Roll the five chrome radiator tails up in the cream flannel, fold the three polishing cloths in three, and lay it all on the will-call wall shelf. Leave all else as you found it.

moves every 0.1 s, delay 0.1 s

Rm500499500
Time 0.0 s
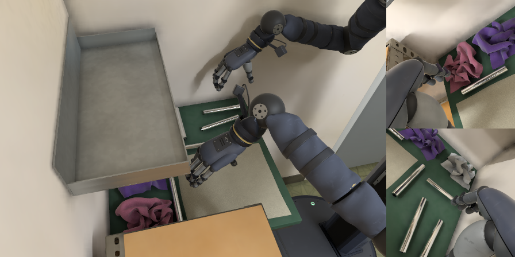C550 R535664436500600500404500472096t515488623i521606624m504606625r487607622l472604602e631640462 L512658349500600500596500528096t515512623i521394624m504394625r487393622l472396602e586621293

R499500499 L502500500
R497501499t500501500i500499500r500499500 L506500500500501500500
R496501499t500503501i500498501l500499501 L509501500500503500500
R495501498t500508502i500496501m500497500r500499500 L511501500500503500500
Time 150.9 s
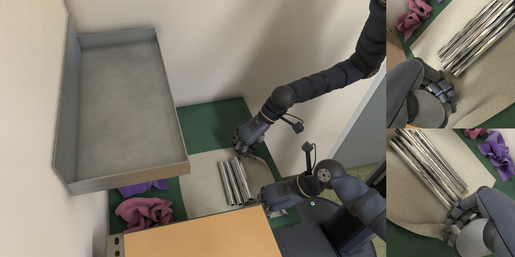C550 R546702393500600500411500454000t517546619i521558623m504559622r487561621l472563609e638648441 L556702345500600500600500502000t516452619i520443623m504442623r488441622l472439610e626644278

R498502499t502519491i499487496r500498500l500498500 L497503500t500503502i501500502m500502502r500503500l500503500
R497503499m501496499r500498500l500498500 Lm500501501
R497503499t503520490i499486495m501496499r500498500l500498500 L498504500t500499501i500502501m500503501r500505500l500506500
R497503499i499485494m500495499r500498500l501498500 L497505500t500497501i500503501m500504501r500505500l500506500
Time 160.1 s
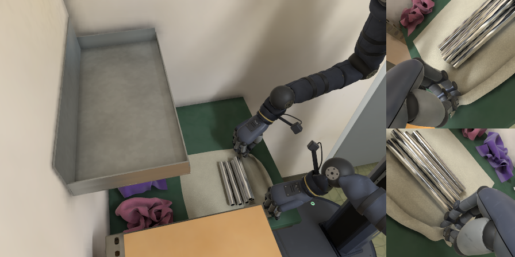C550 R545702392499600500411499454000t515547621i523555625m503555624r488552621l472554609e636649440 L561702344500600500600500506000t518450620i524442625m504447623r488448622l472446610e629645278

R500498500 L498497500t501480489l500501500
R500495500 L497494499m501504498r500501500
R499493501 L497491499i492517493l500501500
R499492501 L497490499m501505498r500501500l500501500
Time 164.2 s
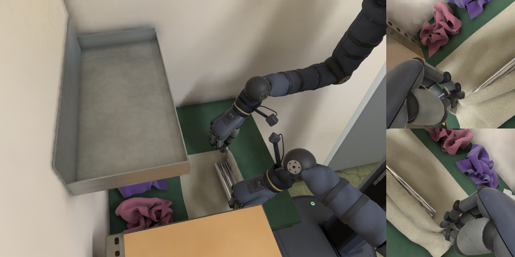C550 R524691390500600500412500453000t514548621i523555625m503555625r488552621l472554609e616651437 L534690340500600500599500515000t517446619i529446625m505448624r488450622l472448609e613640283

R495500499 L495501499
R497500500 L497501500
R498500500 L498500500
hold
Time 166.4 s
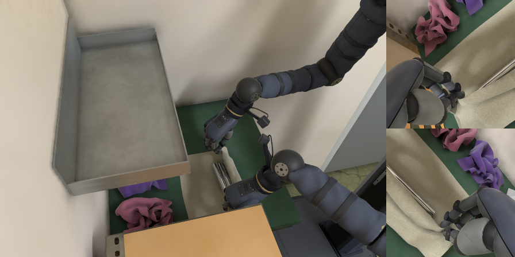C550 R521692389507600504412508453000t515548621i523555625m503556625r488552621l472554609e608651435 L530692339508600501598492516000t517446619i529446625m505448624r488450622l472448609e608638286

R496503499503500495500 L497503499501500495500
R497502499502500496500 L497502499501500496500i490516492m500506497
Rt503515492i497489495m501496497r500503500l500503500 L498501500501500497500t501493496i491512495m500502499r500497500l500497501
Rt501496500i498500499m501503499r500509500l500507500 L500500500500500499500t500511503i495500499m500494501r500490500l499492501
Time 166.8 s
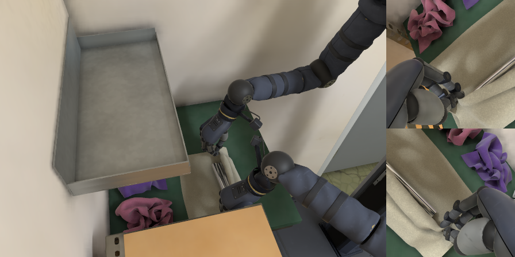C550 R519694389515599508413517453000t514548621i523555625m503556625r488552621l472554609e603651433 L529693339516599503597483516000t516445618i526445625m504448624r488450622l472448609e605637287

R500500500501500500500t501483503i498508500m501508500r500511500l500510500 L500499500t500524506i499493499m500491501r500491499l500488500
Rt501480504i499509501m500508501r500509500l500507500 Lt500528506i498492499m500490501r500488500
R500500500t501482503i499508501r500506500l500507500 Lt500531507i497494499m500488502l500493500
Rt500493501i500503501 Lt500512502i499497500m501495501l501496500
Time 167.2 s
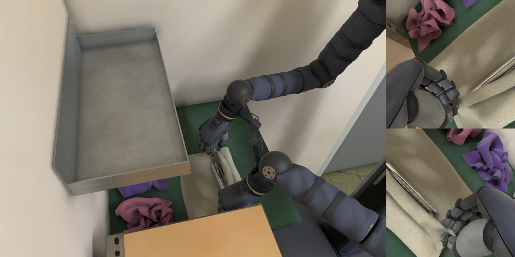C550 R519694389515598509413518453012t515535624i521562625m504562625r488562621l472563609e602651433 L529693339517598503597482516008t515462623i522438625m503440624r488440621l472437609e604636287

Rt500499500r500501500 Lt500501501i500500501
Rt500498500i500503500m500503500r500504500l500504500 Lt500501500i500496500m500496500r500495500l501494500
Rt500491500i500509500m500510500r500510500l500510500 Lt500507500i500491500m500491500r500490500l500489500
Rm500509500
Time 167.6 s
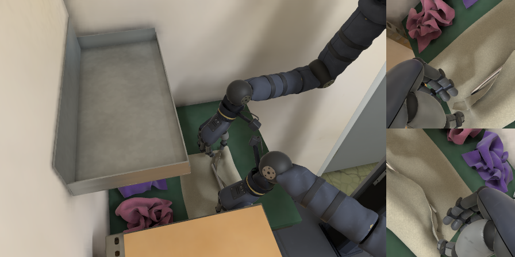C550 R519694389515598509413518453022t515528624i521566626m504565625r488566621l472568609e602651433 L529693339517598503597482516024t515473625i521434626m504434625r488434622l473433609e604636287

Rt500494500
Lt500502500
hold
hold
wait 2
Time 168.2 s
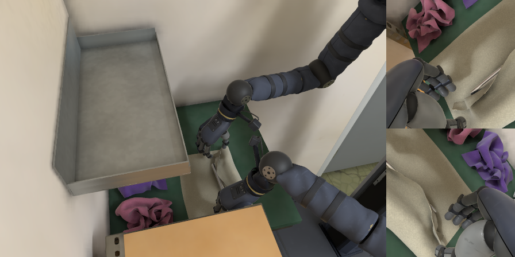C550 R519694389515598509413518453040t515519625i521574626m504574626r487575621l472577609e602651433 L529693339517598503597482516040t515481625i521426625m504426625r488425622l472423609e604636287

hold
R499500500499500501500 L500500500500500501500
L499501500
R499501500499499502500 L498501499500499502500
R498501499499498502500 L497501499499498503500
R497501499498498503500 L498501499499498504500
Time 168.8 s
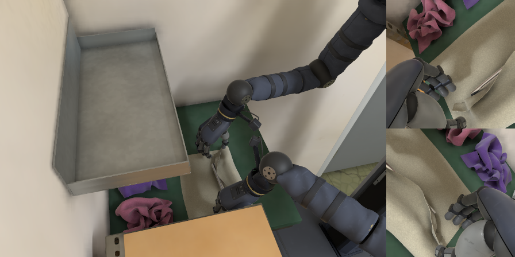C550 R518694389513599507413515453040t515519625i521574626m504574626r487575621l472577609e603651433 L528694339515599503597484517040t515481625i521426625m504426625r488425622l472423609e605637287

R496501499498498504500 L497502500499499504500
R496502500498498504500 L496502499499498505500
R496502499497498504500 L496502499499498506500
R496502499497498505500 L496503499499498506500
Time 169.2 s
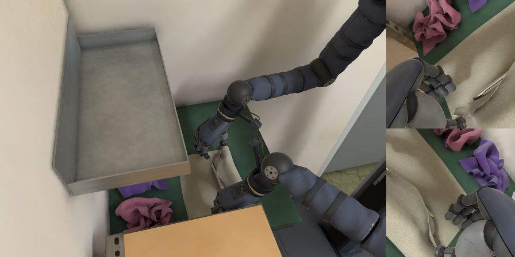C550 R516694388508600505414509449040t515519625i521574626m504574626r487575621l472577609e603651434 L526694339509600502598491520040t515481625i521426625m504426625r488425622l472423609e606638287

R495501499497497505500 L496503499499498505500
R494502499497497504500 L494503499499497504500
R492503499498498503500 L491503499499496503500
R490503498 L489503499500495501500
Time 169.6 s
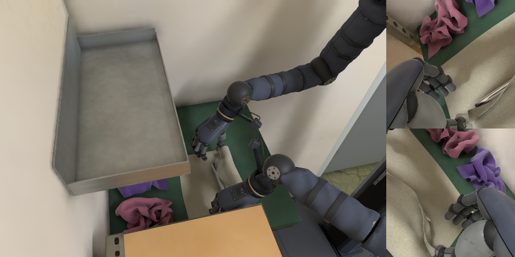C550 R514695387501600501416501446040t515519625i521574626m504574626r487575621l472577609e604651436 L524696338501600500597499523040t515481625i521426625m504426625r488425622l472423609e607639289

R488503497499499500500 L488504498500495500500
R488504496500498500500 L487504498500495500500
R488504497500498500500 L487504498500495501500
R488503497 L488502499500495501500
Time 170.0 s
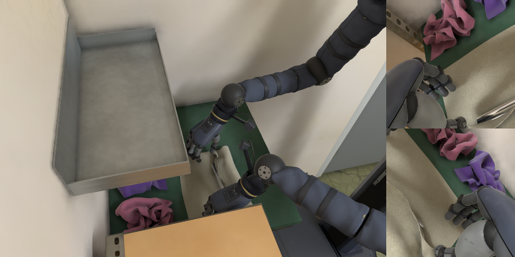C550 R509697386500600500417500444040t515519625i521574626m504574626r487575621l472577609e600650435 L519697337501600500595499531040t515481625i521426625m504426625r488425622l472423609e604638293

R488502497500499500500 L488501499500494500500
R488500496 L487499501500495500500
R488499497 L487499501500495500500
R488498497 L488498500500496500500e488491507
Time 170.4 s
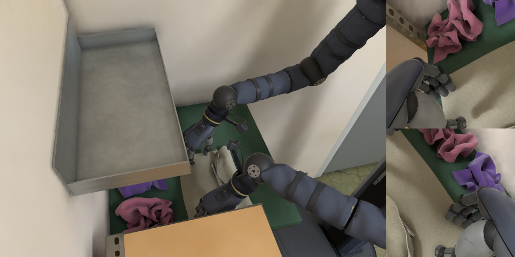C550 R503698385500600500418500442040t515519625i521574626m504574626r487575621l472577609e594649433 L513698337500600500593500538040t515481625i521426625m504426625r488425622l472423609e600636298

R488497496 L488496500500497500500e487489504
R489497496 L489496499e488490503
R491497497 L491497500500499500500e490491503
R492496498 L492498500e491492503
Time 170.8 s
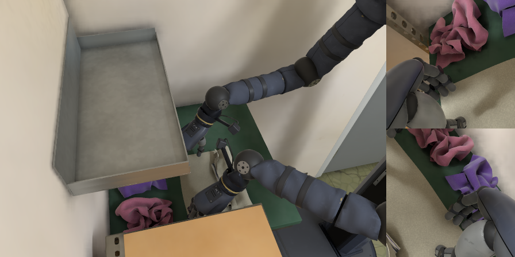C550 R498697383501600500418500443040t515519625i521574626m504574626r487575621l472577609e589648430 L508697337500600500591499542040t515481625i521426625m504426625r488425622l472423609e595632301

R494498499 L493498500500499500500e492493502
R495498499 L494498499e493494501
R496498499 L496498500500499500500e494494500
L498499500
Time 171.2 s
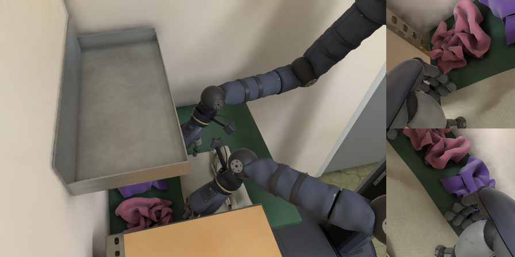C550 R495696383500600500418500443040t515519625i521574626m504574626r487575621l472577609e586647429 L504696337500600500590499544040t515481625i521426625m504426625r488425622l472423609e591629302

hold
hold
hold
R503498500 L503498500500501500500
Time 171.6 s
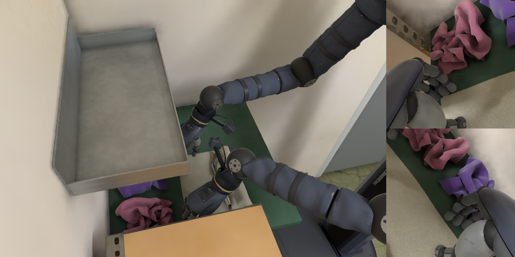C550 R495696383500600500418500443040t515519625i521574626m504574626r487575621l472577609e586647429 L504696337500600500590500544040t515481625i521426625m504426625r488425622l472423609e590628302

R505496501 L505496500500502500500e501499490
R508494502 L508494500500502501500e500498486
R510492502500501501500 L511492500500503501500e502499483
R512491503 L514491501500504500500e505501483
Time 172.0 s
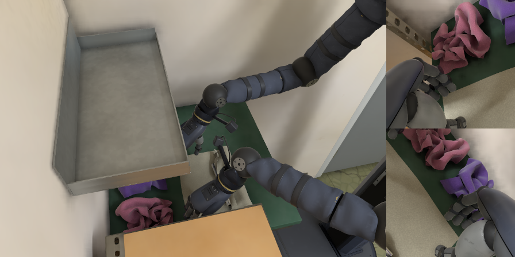C550 R497694383500600500418500443040t515519625i521574626m504574626r487575621l472577609e588647430 L506694337499600500591500542040t515481625i521426625m504426625r488425622l472423609e591628298

R514490504 L515490501500505499500e506502483
R515490504 L515491501500505499500e507502484
R515491504501501499500 L516491501500505500500e507502485
R515493503 L516493502500505499500
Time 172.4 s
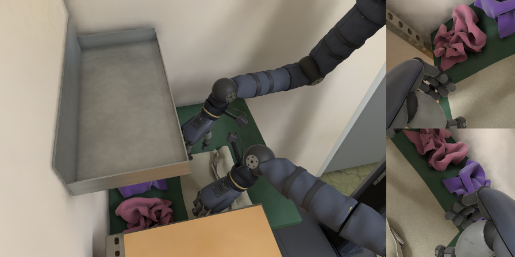C550 R503690385499600500417499443040t515519625i521574626m504574626r487575621l472577609e593649433 L513690338500600500594500535040t515481625i521426625m504426625r488425622l472423609e593628291

R516495503501501498500 L517495501500505498500
R517497504501501497500 L517496501501505497500
R517497504502501498500e512503502 L517497502501505497500
R517498504502501498500e512503501 L517498502501505497500
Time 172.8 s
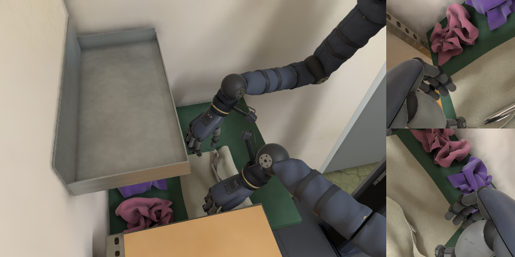C550 R511687387502600502417503445040t515519625i521574626m504574626r487575621l472577609e598649436 L521687338503600501596497528040t515481625i521426625m504426625r488425622l472423609e597629285

R517498504501501497500 L518498502501505497500
R515497504501501497500 L516497502501505497500
R513498503 L514498501500504498500
R509498502501500499500 L510498501500503498500e506503497
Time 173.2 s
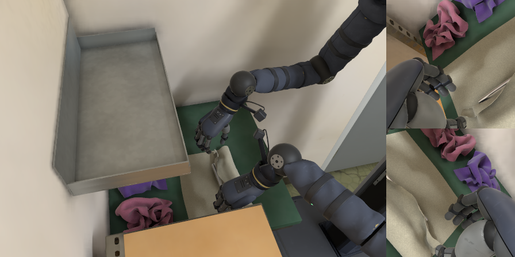C550 R518686388506600503416507446040t515519625i521574626m504574626r487575621l472577609e603650437 L528686339507600501598493520040t515481625i521426625m504426625r488425622l472423609e600630280

R507499502501500499500 L507499501
R504500501501500499500 L503500500500501499500
L501500500
hold
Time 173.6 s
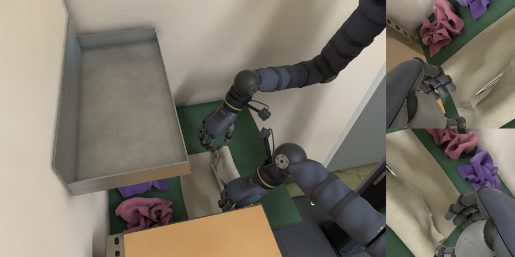C550 R521686389507600505416508447040t515519625i521574626m504574626r487575621l472577609e605650438 L531686340508600501598492518040t515481625i521426625m504426625r488425622l472423609e602631279

L500500500
hold
R498500500 L498501500500499501500
R495501499r500499500 L495501500t500499500i500501500m500501500r500501500l500501500
R493502498499500501500 L493501499500498501500
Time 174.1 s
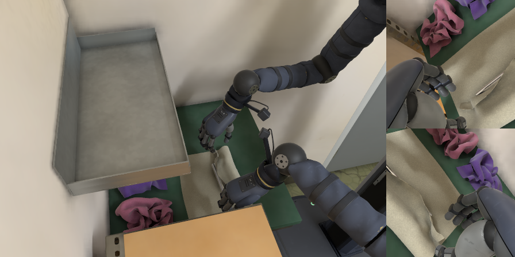C550 R520686389507600505416508447040t515519625i521574626m504574626r487575621l472577609e605650438 L530686340508600501598492518040t515481625i521426625m504426625r488425622l472423609e601631280

R491502498t500501500i500499500m500499500l500499500 L491502499500497501500t500498500
R489502498499499501500 L489503499500496501500t500499500l500501500
R488503497499499501500t500501500i500498500r500499500l500498500 L487503499500496502500t500499500r500501500l500501500
R486503497499500502500t500501500m500499500 L485503498500496502500i500501500m500501500
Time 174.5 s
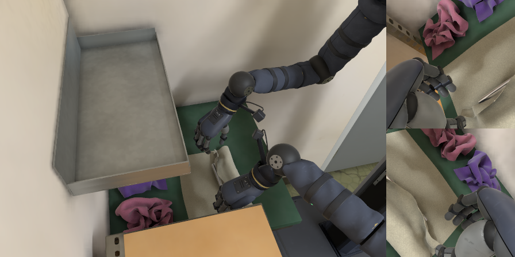C550 R516687388506600504416507446039t515520625i521573626m504574625r488574621l472576609e602650437 L526687339507600501597493523038t515479625i521427625m504427625r488426622l472424609e600631282

R485503497499500502500t500501500r500498500 L484503498499495502500t500499500i501500500m500501500r500501500l500501500
R485503497499499502500t500501500m500499500r500499500 L484503499499495502500t500494499i500502500m500501500r500501500
R485504496i500498500r500499500l500499500 L485503499500495502500t500498500m500502500r500502500l500502500
R485504497499499502500t500502500i500499500m500498500r500499500 L485503498500495502500t500496500i500502500m500501500r500501500
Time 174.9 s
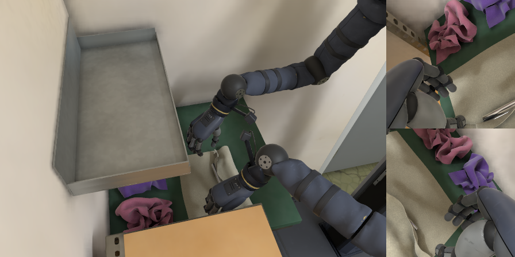C550 R509689387503600502416504445036t515521625i521572626m504573625r488572621l472575609e598649435 L519689338504600501596496529036t515478624i521427625m504427625r488427622l472425609e597631287

R485503497t500501500i500498500m500499500l500498500 L484503498499495502500t500501500m500502500r500501500
R485503497499500502500t500502500m500498500r500499500 L484504498499495502500m500501500
R485504496m500499500 L485504499500495502500
R486506497499499501500 L486506498500496501500
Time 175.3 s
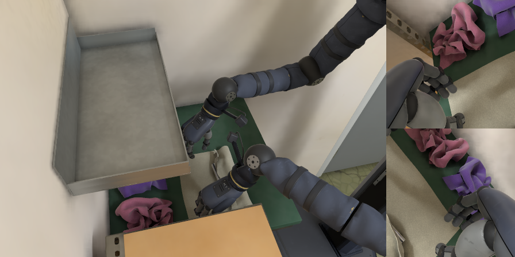C550 R502690385501600501417501444033t515522625i521570626m504571625r488571621l472573609e593648433 L512690338501600501593499537032t515476624i521429625m504429625r488429622l472426609e595630292

R487507497i500501500 L487508498499497501500e491495511
R488510497 L487509499499497501500e491494512
R488510497 L488510499500497500500e491493512
R490510498 L490511499500498500500e492492511
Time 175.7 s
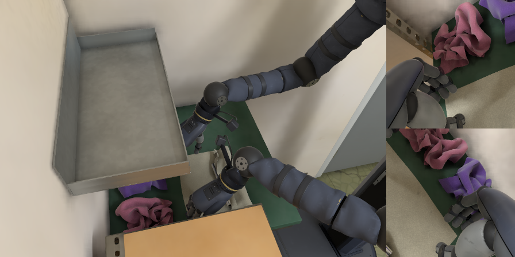C550 R496694384500600500417500444032t515523625i521570626m504570625r488571621l472573609e588647430 L506694337500600500591500542033t515477624i521429625m504430625r488429622l472427609e591628298

R493510498 L492510499500498501500e493493510
R497510499 L496510500e496496507
R499509499 L499509499e497498504
R500508499 L500507499e498498503
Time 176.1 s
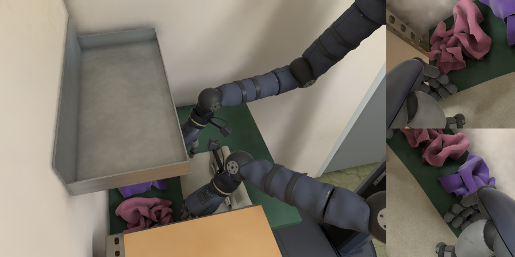C550 R493698383500600500417500444032t515523625i521571626m504570625r488571621l472573609e585646428 L502699337500600500590500544033t515477624i521429625m504430625r488429622l472427609e588625302

R500506500 L500505500e498497502
hold
L500501500
hold
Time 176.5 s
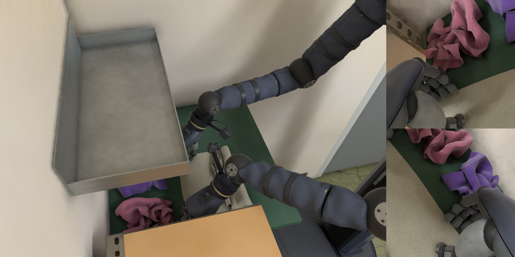C550 R493701383500600500417500444032t515523625i521571626m504570625r488571621l472573609e585646427 L502701337499600500590500544033t515477624i521429625m504430625r488429622l472427609e587624303

hold
hold
R500501500 L501501500
R500503500 L500503500
R500503500 L500504500
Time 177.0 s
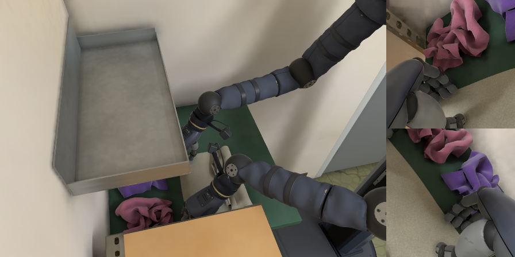C550 R493701383500600500417500444032t515523625i521571626m504570625r488571621l472573609e585646427 L503701337499600500590500544033t515477624i521429625m504430625r488429622l472427609e587624303

R501503500 L500503500
L500504500
R500504500
hold
Ri500499500
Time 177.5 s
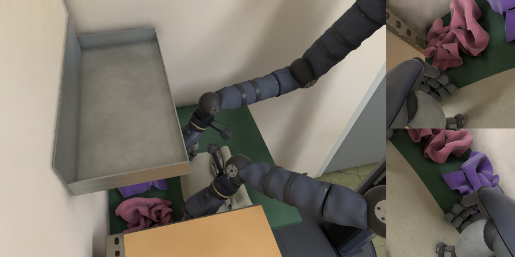C550 R493702383500600500417500444032t515523624i521570625m504570625r488571621l472573609e585646427 L502702337499600500590501544033t515477624i521430625m504430625r488429622l472427609e587624304

R500503500i500499499 L500505500
Lt500500501m500499501
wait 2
Rt500499500i500501501 Lt501500500
hold
Rt500501500i500499501m500498500r500498500l500499500 L501505500t501498500r500503500l500503500
R500503500t500505499i500499500r500494500l500494500 Lt501494499i500502500m500501500r500506500l500507500
R501504501t501511498i500496499m500497499 L501504500t501489498i500505499m500503499r500506500
Rt501517496i500493498m500495499r500495500 L502504500t502482495i500508498m500505498
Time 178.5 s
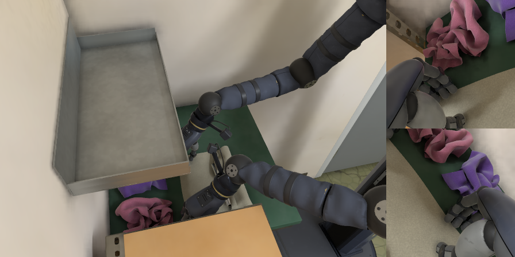C550 R493702383500600500417500444030t515524624i521569626m504569625r488569621l472571609e585646427 L502702337499600500590501544032t515476625i521430625m504430625r488431622l472430609e587624304

R502504501t502518495i500490497m500494498l501498500 L502504501t502477493i499511497m500507498
R503503502t501515495i500490497m500494498r500498500l501498500 L502504501t502481493i499510497m500507498r500501500
Rt500505498i500495499m500496499r500498500l500498500 L503503502t501493498i500507499m500505500r500502500l500502500
R503502502t498485505i500505503m500500502r500501500l500501500 L504503502t498517506i501495503m500497502r499500500l501500500
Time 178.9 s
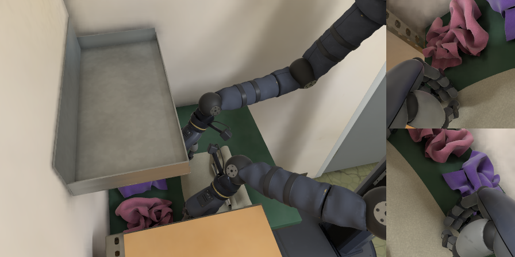C550 R493702383500600500417500444003t517544619i521560623m504565624r488564621l473566609e586646428 L502702337499600500590501544002t517454618i520440623m504435623r488435622l472433609e587625304

R502502502t499488505i500507503m500503502r500499500l500499500 L504503502t498513506i500494503m500498502r500502500l500502500
R502503502t500499501i500501500m500499500r500499500l500498500 Lt499502502i500499501m500501501r500502500l500502500
Rt500496501i500501500m500498500r500497500l500497500 L502505501t500503502i500500501m500504501
R501504501t500503500i500498500r500497500l500497500 L502505501t500502501i500499500m500501500r500502500l500502500
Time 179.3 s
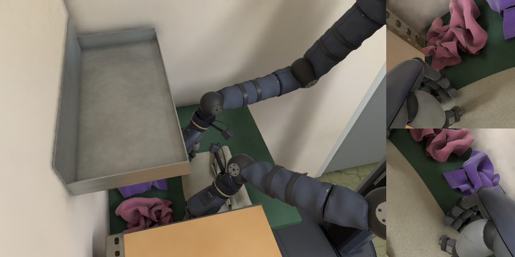C550 R494702384499600500417499444015t515535623i521563625m504567625r488563621l472565609e586647428 L504702337499600500590501544014t515464623i521438625m504432625r487437622l472435609e588625304

R502504502t499495502i500501501m500501501r500499500l501500500 L503505501t500495498i500504499m500503499r500502500l500502500
Rt500501500m501500500 Lt501484494i500508497m500505498r500503500l500502500
Rt501511496i500495498m501496499r500499500l500499500 L503505501
Rt502519493i500490497m500493498r500499500 Lt501491497i500507498
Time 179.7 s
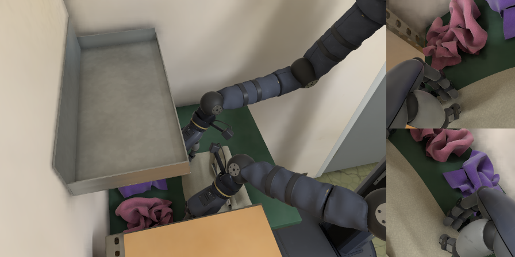C550 R494702384499600500417499444014t515536623i521563625m504567625r488561621l473563609e586647428 L504702337498600500590501544006t516458621i521440624m504435624r487440622l472438609e588625303

Rt502516494i500491497 Lt501498500i500504499m500502500
Rt501508497i500496499 Lt499516505i500494502m500501502r500497500l500498500
Rt499484505i500504502m500503501r500502500l500502500 Li500496502
Rt499492503i500503501m500502501r500499500l500499500 Lm500501502
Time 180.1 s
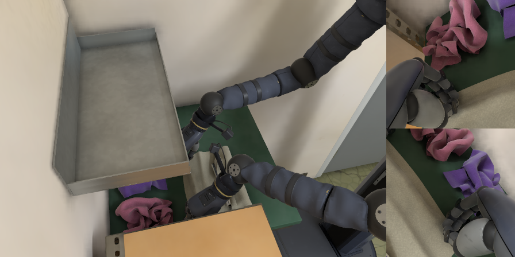C550 R494702384499600500417499444000t516548619i521558623m504563624r488560621l472562609e586647428 L504702337499600500590501544000t516455621i521442624m504438624r487441622l472438609e588625303

Rt499486504i500503502m500499502r500502500l500502500
Ri500503502r500501500 Lt500505501i500497501m500502501
Ri500503502m500497502 Lm500503501
Rt500495501i500504501m500497501
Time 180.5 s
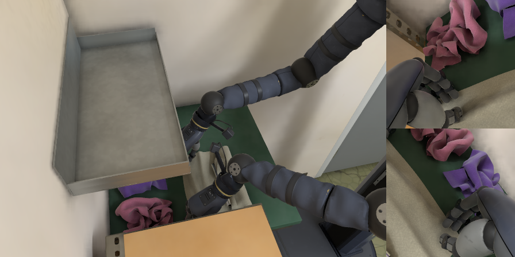C550 R494702384499600500417499444011t515535624i521559625m504563625r488561621l472563609e586647428 L504702337498600500590502544013t515466624i521439625m504437625r487438622l472436609e588625303

Lt500503501m501502500
Rt500499501i500504501
hold
L502505501m500502500
R501503501 L502504501
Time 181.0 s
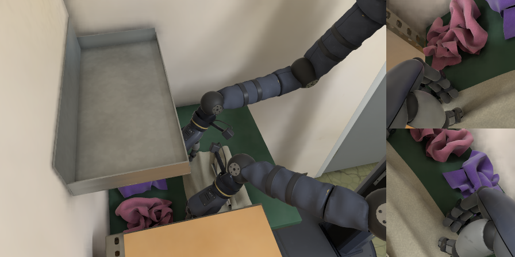C550 R494702384499600500417499444015t515532625i521562626m504561626r488562621l472564609e586647428 L504702337499600500590501544014t515467624i521438626m504439626r487438622l472436609e588625303

Ri500501500m500498499
Li501500500
R500500500500500500500t500500499 L500500500500500500500
Ri501500500m501500500 Lm500502499
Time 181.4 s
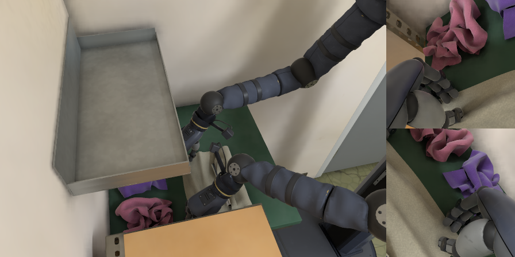C550 R494702384500600500417500444014t515532625i521563626m504560625r488562621l472564609e586647428 L504702337499600500590501544015t515467624i521438626m504438626r487438622l472436609e588625303

Ri501499500m500501500 Lt500501500i500501500
Lt500499500i499501500m500499500
Ri500499499m500501500
Rt500496500i499503499m500505500r500505500l500504500 Lt501503499i500497499m500495500r500496500l500496500
R500499500t500487500i499512499m500514500r500513500l500511500 L500500500t501513499i500488500m500487500r500490500l500489500
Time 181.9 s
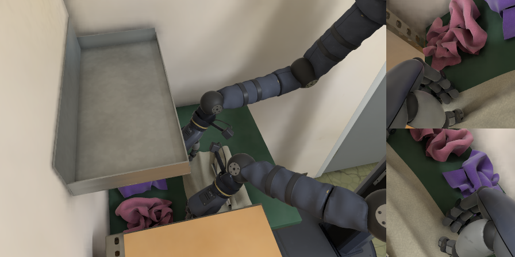C550 R494702384500600500417500444014t515532624i522562626m504561625r488562621l472564609e587647428 L504701337499600500590501544015t515469625i521439626m504440625r487438622l472436609e588625303

R499498500t500496500i500504500m500505500r500504500l500504500 L500498500t500504500i500497500m500497500r500497500l501497500
R500497500t500491500i500509500m500509500r500508500l500509500 L500497500t500508500i500492500m500492500r500492500l501492500e497496497
R500496500t500496500i500504500m500503500r500503500l500504500 L500496499t500503500i500497500m500496500r500496500l500496500
R500495500t500495500i500505500m500505500r500505500l500505500 L500494500t500505500i500494500m500493500r500493500l500493500
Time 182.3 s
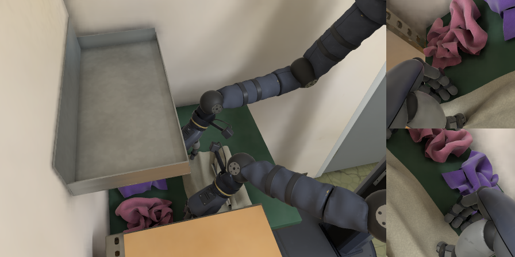C550 R494701384500600500417500444030t515524624i521569625m504570625r488570622l472572609e586647429 L504701337499600500590501544029t515476624i521432625m504432625r487432622l473430609e587624302

R500494500t500504500i500496500m500496500r500496500l500496500 L500494500500500499500t500497500i500501500m500501500r500504500l500504500
R500494500i500496500 L500494500t500491499i500504499m500504499r500508500l500508500
R500494500t500505500m500495500r500495500 L500494500t500496500i500504500m500503500r500503500l500502500e496495495
R501494500t500504500i500496500m500495500r500495500l500495500 L500494500t500496500i500504500m500505500r500504500l500504500
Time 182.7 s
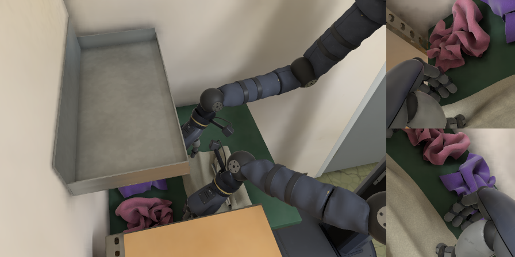C550 R494698384499600500417500444032t515523624i521570625m504570625r488570622l472572610e586647429 L504698337500600500590501544032t515476624i521429625m504429625r487431622l472429609e587624301

R501494499t500499500i500500501m500501500r500501500l500501500 L501494499t500503500i500499500m500500501r500497500l500497500
R503496499 L503496499t500502500i500499500
R505498499t500495500i500505500m500506500r500506500l500506500 L505497500500501499500t500505500i500495500m500495500r500494500l500494500
R506499500500501499500t500493500i500506500m500507500r500507500l500507500 L507499501500502499500t500507500i500494500m500494499r500493500l500493500
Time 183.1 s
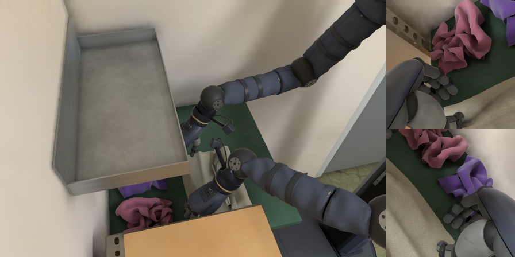C550 R495696383499600500417499444029t515525624i521569626m504569625r488569622l472571610e587647429 L504696337499600500590501544029t515475624i521431625m504431626r487431622l472429609e586622298

R506498500t500496500i500503500m500503500r500504500l500503500 L507499501500502500500t500504500i500496500m500496499r500496500l500496500
R507498499t500491500i500509500m500509500r500509500l501508500 L506499500500502500500t500509500i500491500m500491500r500491500l500492500
R507498499t500497500i500503500m500503500r500503500l501503500 L506499500t500504500i500496500m500496500r500497500l500497500
R506499500500501500500t500490500i500510500m500510500r500510500l500510500 L506499500500501500500t500510500i500490500m500490500r500490500l501493500
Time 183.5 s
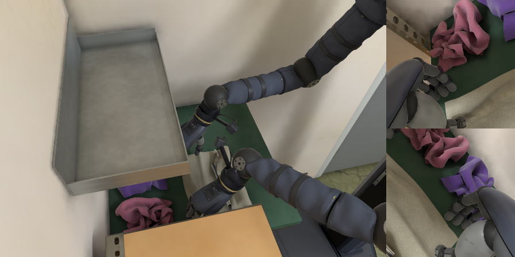C550 R497695383500600500417500444042t515518624i521575626m504576625r487576622l472578610e589648430 L507695337500600500591500542042t515481624i521425625m504424625r487424622l472422610e587623295

R504499500t500497500i500502500m500502500r500502500l500503499 L505499500t500503500i500498500m500498500r500497500l500497500
R503500499t500492500i500508500m500508500r500508500l500507499 L504500500500501500500t500508500i500493500m500493500r500492500l501495500
R503500499 L503500501
Rt500495500
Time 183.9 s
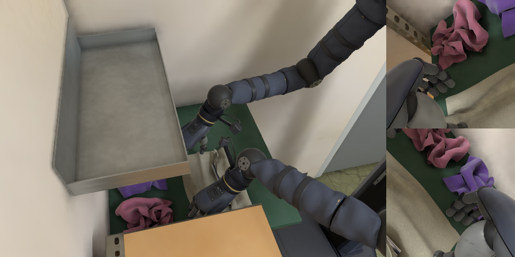C550 R499695383500600500416500445057t515511624i521583626m504583626r487583622l472585609e591648430 L509695337500600500592500540057t515489624i521417625m504417625r487416622l472415610e588624293

Rl500501500 Li500498500m500498500l500497499
hold
hold
R500502500 L500501500
